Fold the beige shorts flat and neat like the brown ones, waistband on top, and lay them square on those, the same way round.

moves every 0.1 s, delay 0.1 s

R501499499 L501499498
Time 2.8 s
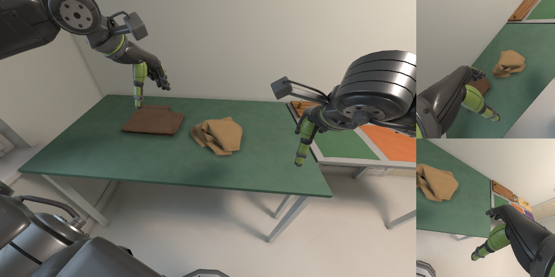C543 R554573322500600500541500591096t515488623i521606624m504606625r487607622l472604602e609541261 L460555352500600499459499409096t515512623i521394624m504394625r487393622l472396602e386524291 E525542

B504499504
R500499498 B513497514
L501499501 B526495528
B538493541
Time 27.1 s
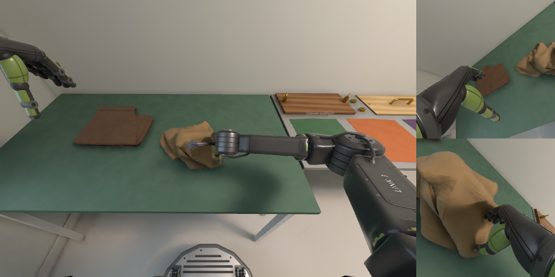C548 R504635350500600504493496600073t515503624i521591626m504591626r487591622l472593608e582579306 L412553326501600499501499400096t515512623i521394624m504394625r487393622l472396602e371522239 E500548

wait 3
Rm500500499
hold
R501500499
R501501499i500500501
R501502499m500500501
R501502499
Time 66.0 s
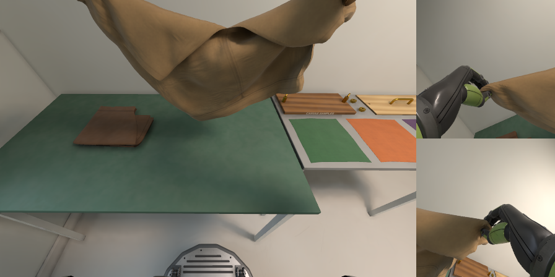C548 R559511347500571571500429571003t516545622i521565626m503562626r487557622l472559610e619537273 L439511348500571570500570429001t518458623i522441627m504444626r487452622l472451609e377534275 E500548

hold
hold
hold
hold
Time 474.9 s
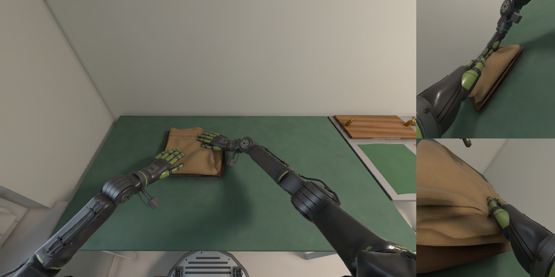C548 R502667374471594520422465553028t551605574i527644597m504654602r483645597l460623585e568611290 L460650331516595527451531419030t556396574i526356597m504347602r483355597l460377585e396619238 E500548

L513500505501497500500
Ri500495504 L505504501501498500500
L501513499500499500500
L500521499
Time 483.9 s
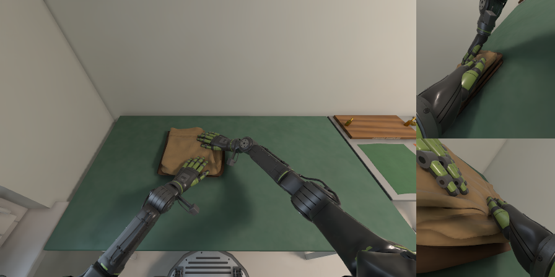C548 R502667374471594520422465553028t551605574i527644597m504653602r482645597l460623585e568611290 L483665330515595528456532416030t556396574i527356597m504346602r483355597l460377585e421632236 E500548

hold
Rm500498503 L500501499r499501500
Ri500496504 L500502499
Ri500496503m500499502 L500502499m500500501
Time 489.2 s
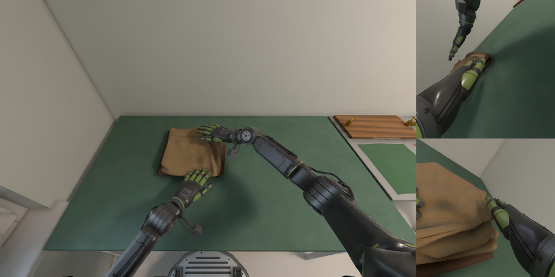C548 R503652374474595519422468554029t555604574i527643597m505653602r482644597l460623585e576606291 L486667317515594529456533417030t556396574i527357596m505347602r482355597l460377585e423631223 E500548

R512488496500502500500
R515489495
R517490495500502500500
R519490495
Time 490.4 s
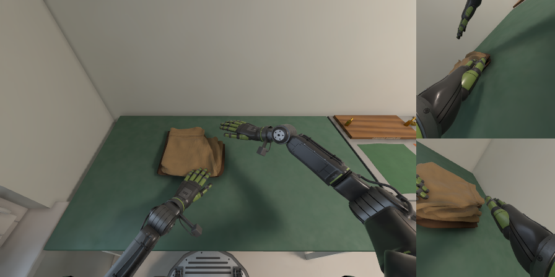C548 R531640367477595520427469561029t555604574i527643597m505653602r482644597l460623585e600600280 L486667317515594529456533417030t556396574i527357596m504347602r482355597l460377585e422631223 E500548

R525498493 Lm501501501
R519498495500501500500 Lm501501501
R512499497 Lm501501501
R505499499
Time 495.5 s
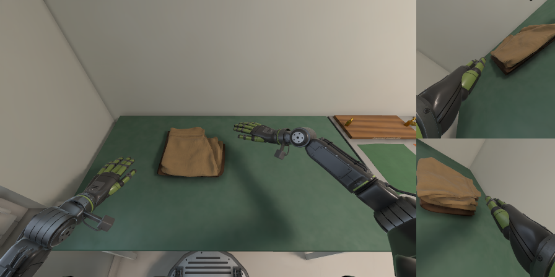C548 R544640363478595520429470564029t555604574i527643597m505653602r482644597l460623585e607598273 L422638311505595531486532406028t556396574i526357597m504349606r482355597l460377585e389604203 E500548

R512496482500505500500
R515495478501505500500
R516495476500506500500
R516495476500506501500
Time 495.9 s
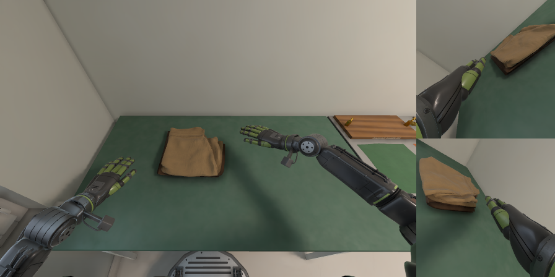C548 R550638355480595523434469569029t555604574i527643597m505653602r482644597l460623585e614595266 L422638311505595531486532406028t556396574i526357597m504349606r482355597l460377585e389604203 E500548

R515495477500506501500
R515495477500506500500
R516495477500506500500
R516495477500506500500
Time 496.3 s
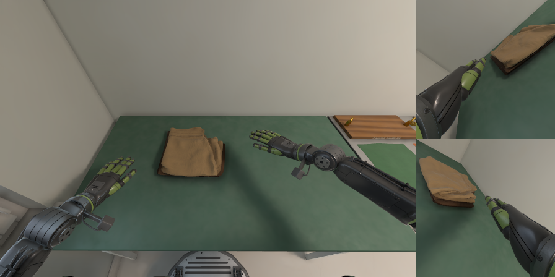C548 R557636345481595525442469575029t555604574i527643597m505653602r482644597l460623585e621588255 L422638311505595531486532406028t556396574i526357597m504349606r482355597l460377585e389604203 E500548

R516495477500506500500
R516495476500506500500
R515495476500506500500
R516495477500506500500
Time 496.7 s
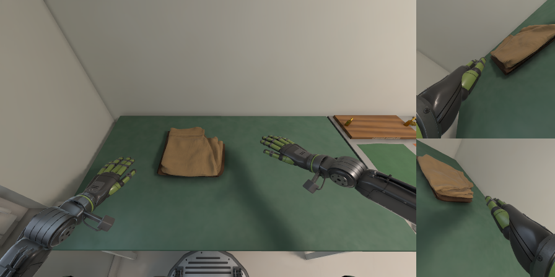C548 R565634335484595527449468580029t555604574i527643597m505653602r482644597l460623585e627578245 L422638311505595531486532406028t556396574i526357597m504349606r482355597l460377585e389604203 E500548

R515496478500506501500
R511497483500505501500
R506498488499503500500e503473501
R504499491499502500500e502470508
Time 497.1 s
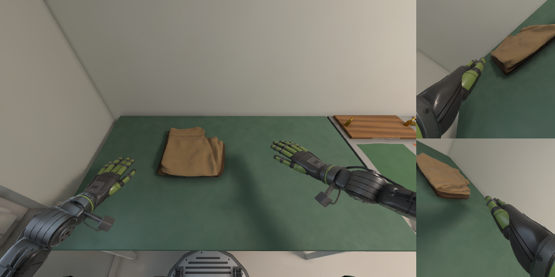C548 R570632327485594529456467584029t555604574i527643597m505653602r482644597l460623585e630565238 L422638311505595531486532406028t556396574i526357597m504349606r482355597l460377585e389604203 E500548

R506498491499502500500e501469508 Le500500500
R507499489499503500500e500473503
R508497491500503500500e500479499
R504498494
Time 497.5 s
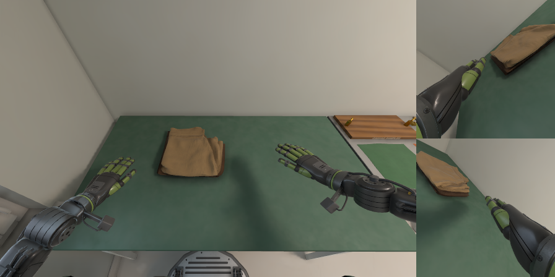C548 R573632323486595529459468585029t555604574i527643597m505653602r482644597l460623585e631553241 L422638311505595531486532406028t556396574i526357597m504349606r482355597l460377585e389604203 E500548

hold
R500500500
hold
hold
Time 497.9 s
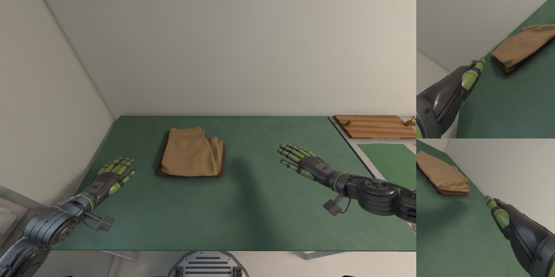C548 R574631322486595529459468586029t555604574i527643597m505653602r482644597l460623585e631550241 L422638311505595531486532406028t556396574i526357597m504349606r482355597l460377585e389604203 E500548

hold
hold
hold
hold
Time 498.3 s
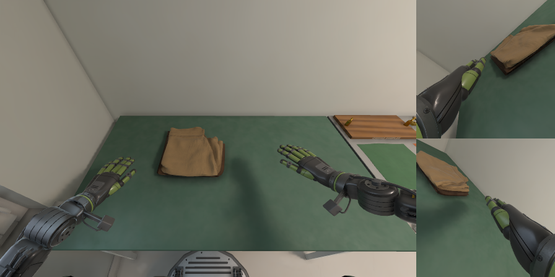C548 R574631322486595529459468586029t555604574i527643597m505653602r482644597l460623585e631550241 L422638311505595531486532406028t556396574i526357597m504349606r482355597l460377585e389604203 E500548

done
